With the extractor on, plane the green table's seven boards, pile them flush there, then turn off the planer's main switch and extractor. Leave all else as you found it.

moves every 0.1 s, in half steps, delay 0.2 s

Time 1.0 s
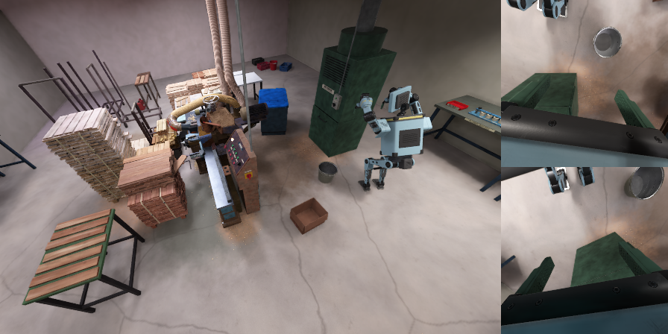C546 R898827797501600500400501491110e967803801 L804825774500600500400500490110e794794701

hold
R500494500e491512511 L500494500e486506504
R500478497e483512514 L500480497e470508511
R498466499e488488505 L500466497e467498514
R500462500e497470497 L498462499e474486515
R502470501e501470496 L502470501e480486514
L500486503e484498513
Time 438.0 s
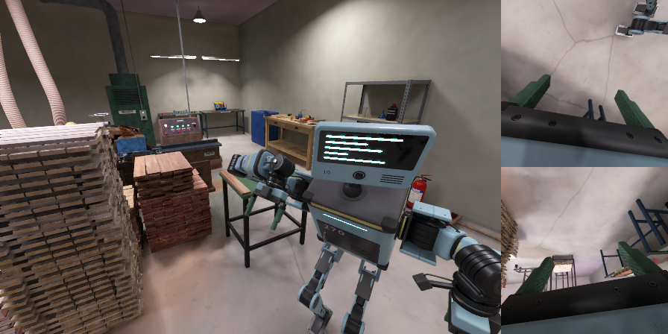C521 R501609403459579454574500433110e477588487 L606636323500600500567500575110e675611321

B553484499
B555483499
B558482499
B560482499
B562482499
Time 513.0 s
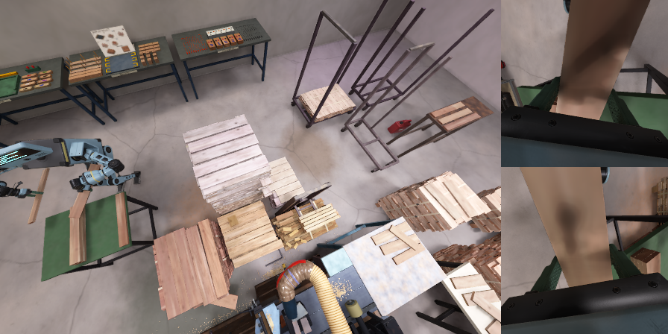C567 R023901337540591511588458522076e000855359 L124901353458591498591542505075e204863405

B543492542
B539492539
B535492534
B530493529
B525495525
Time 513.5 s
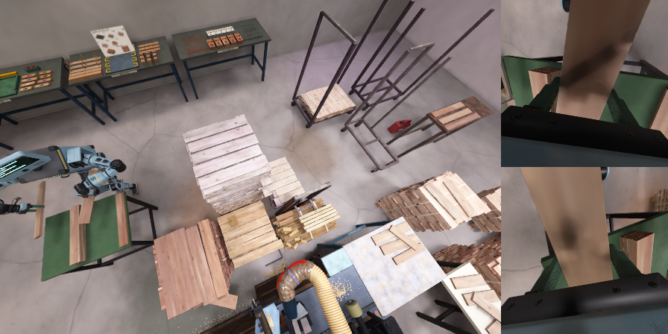C567 R040901309538591517583458537076e000855317 L137901340459591491589542519075e208863404

B521496521
B516496516
B511497510
B505499505
hold
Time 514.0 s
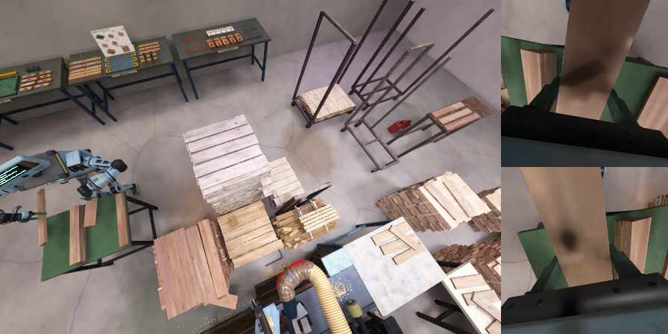C567 R050901295537591520580458543076e000855299 L145901335460591488587542526075e210863404

hold
hold
hold
hold
hold
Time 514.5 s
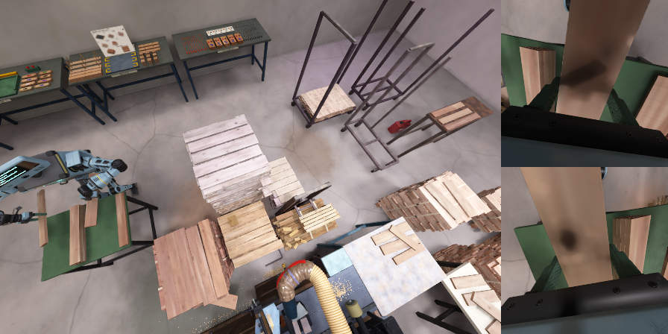C567 R051901295537591520580458543076e000855298 L145901335460591487587542527075e210863405

hold
hold
hold
hold
L491500472501498496500
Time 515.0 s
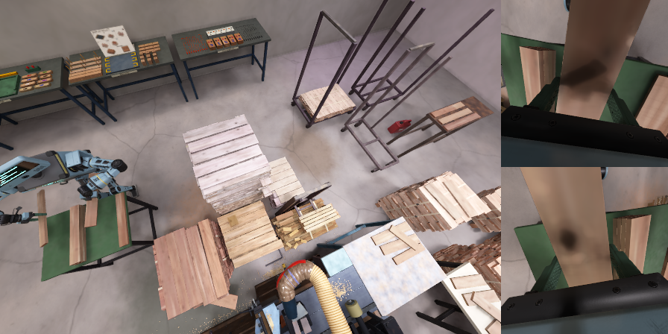C567 R051901295537591520580458543076e000855298 L145901335460591487587542527075e210863405

L483500440504498490500
L475500416505498486500
L472500402507496484500
L469500396505496483500e455488375
L470502395505496483500e445482383
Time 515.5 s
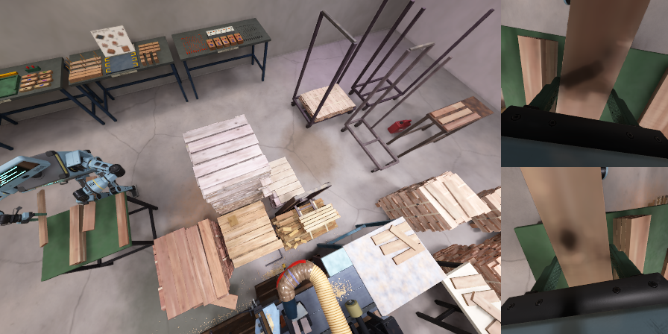C567 R051901295536591520580458543076e000855298 L141901321467594490589534530075e205864382

L468500393505496483500e436482387
L468500393505496483500e429482397
L468500393505496483500e419480402
L470500395505496483500e409478407
L470502398505498483500
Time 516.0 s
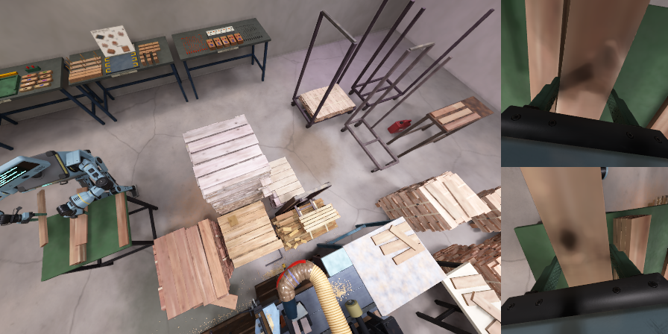C567 R051901295537591520580458543076e000854298 L133902292483598495592518535075e187859352

L471500399504498484500
L475510410502496486500
L478522427501496487500
L487534455500498492500
L495542482500500497500
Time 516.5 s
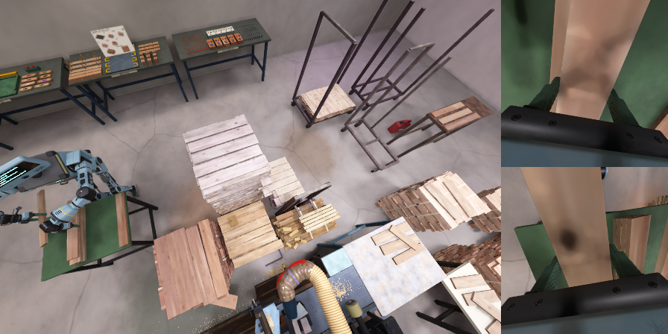C567 R051901295537591520580458543076e000855298 L125904267497600501592502538075e160856333

L503532497
hold
hold
hold
hold
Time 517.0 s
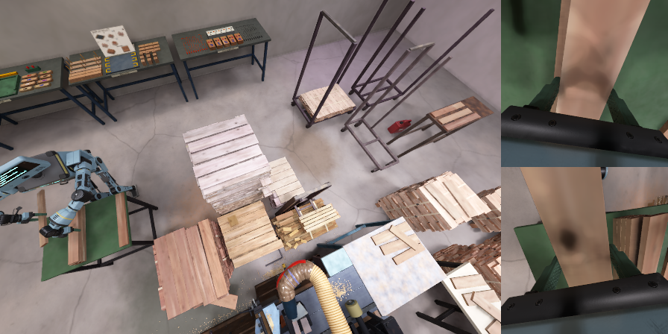C567 R051901295537591520580458543076e000855298 L124911263500600501592500539075e157859332

hold
hold
hold
hold
L488506492
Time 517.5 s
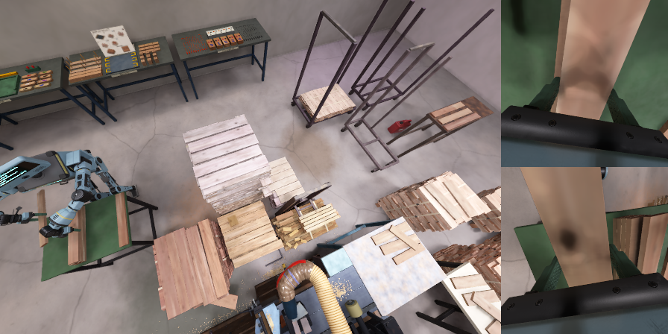C567 R051901295537591520580458543076e000855298 L124911263500600501592500539075e157859332

L477512487
L480518489
L491518495
L499512499
L499504501500500500514
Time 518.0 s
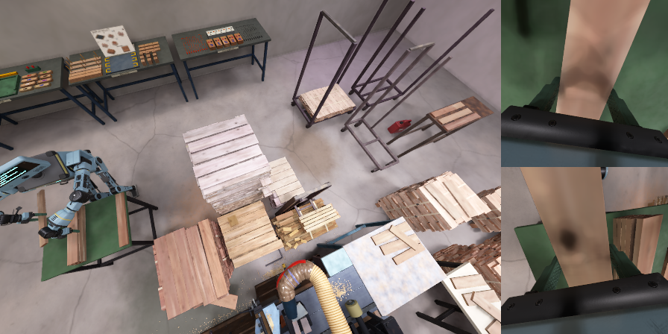C567 R051901295537591520580458543076e000855298 L121915260500600501592500539075e152861330

L499504501501500501500
hold
L500500500
hold
hold
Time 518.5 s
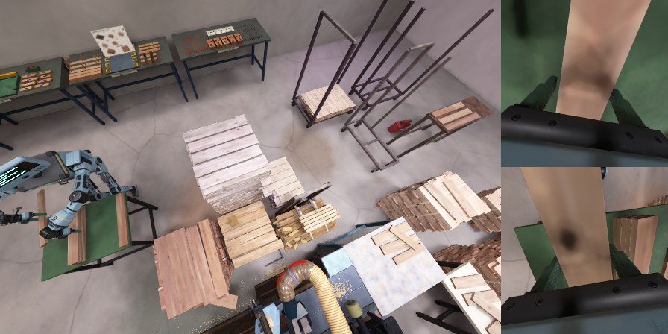C567 R051901295537591520580458543076e000855298 L120916260500600501592500539089e152861330

L500494500
L500474503
R504498498 L502450510
R526496486499502504500 L508444535497500506500
R551496472495502509500 L517450563496500510500
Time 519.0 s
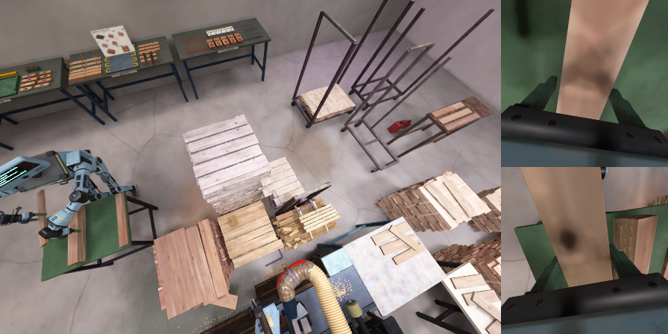C567 R051901295537591520580458543076e000855298 L120912261500600501592500539089e153858331

R577494459493502513500 L527464583495500511500
R589494452492504514500e611474440 L525472593493500513500
R593494448491504516500e619472447 L523478596495500514500
R593494448491504516500e625472458 L521478597496500516500
R595494449491504516500e624478468 L521480597496500516500
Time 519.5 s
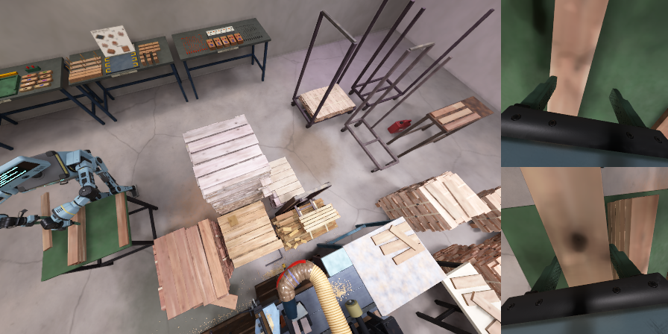C567 R068900285527595515585469543076e000850284 L125901280490599495592511538089e179857345

R595492446491504516500e627478479 L524480597495500514500
R595492446491504516500e627476490 L523478596495500514500
R593494448491504516500 L524480597498500514500
R593490448489504514500 L523476596496500516500
R592494449492504514500 L521478597495500514500
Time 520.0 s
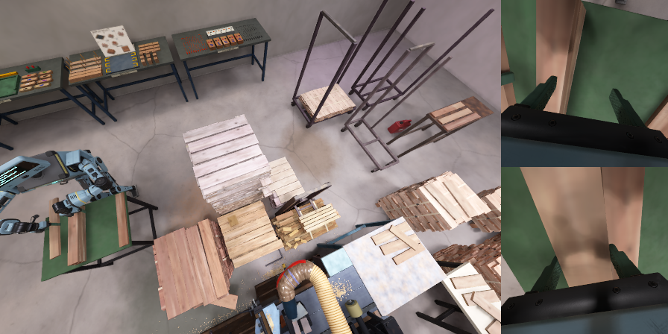C567 R094899271512599507590486541076e015844279 L131895305477597490589525537089e198859367

R581504455493502513500 L523480596495500514500
R565518463493502510500 L523480590495500514500e536498608
R536534476495502506500 L516484573498500511500e524494588
R511542491 L510488553499500507500
R498530496 L504492528499500504500
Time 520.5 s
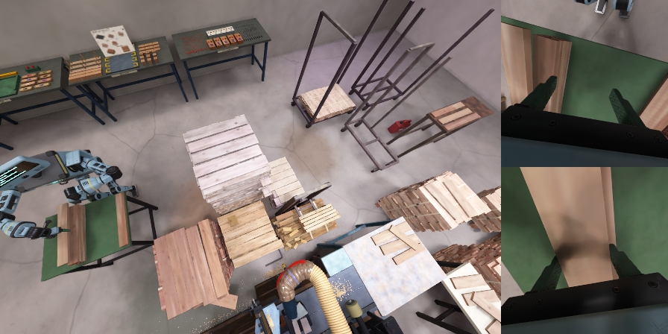C567 R115901259500600501592499539076e043847285 L137889330465593485585538536089e208859393

hold
hold
hold
hold
hold
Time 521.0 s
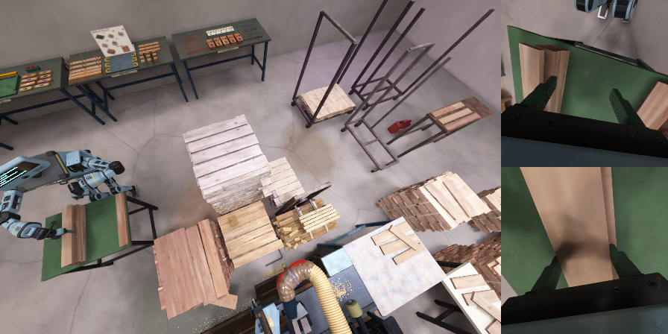C567 R115906259500600500592500539076e043850285 L138888335463591484584540536089e209859398

hold
R514504508e513498507
R526512513e524500512
R523518513499498501500
R513518507
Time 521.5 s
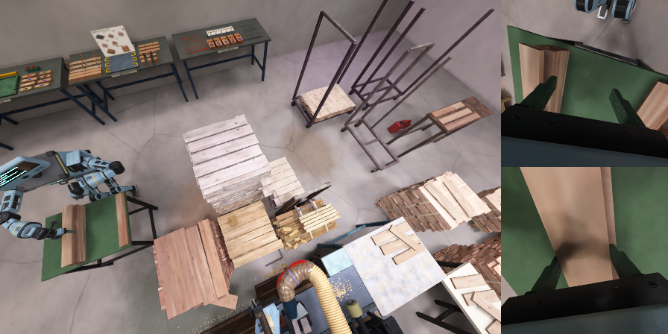C567 R117907260500600501592500539076e046850286 L138888335463591484584540536089e209859398

R504512501
R500506500500500500514
R499506501
hold
hold
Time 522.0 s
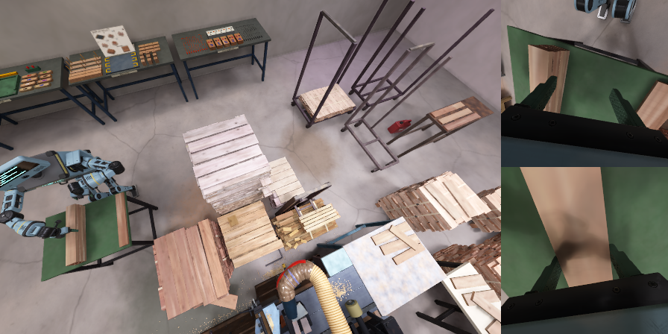C567 R119910261500600500592500540087e047851287 L138888335463591484584540535089e209859398

hold
hold
R500496500
R500478500
R500460500
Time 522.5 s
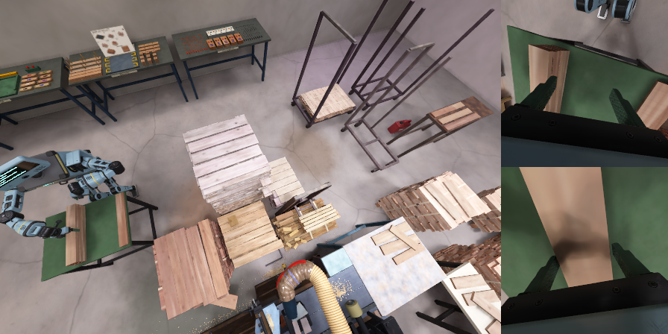C567 R119911261500600500592500540090e047851287 L138888335463591484584540536089e209859398

R500452500
R501458501
R501476501
hold
hold
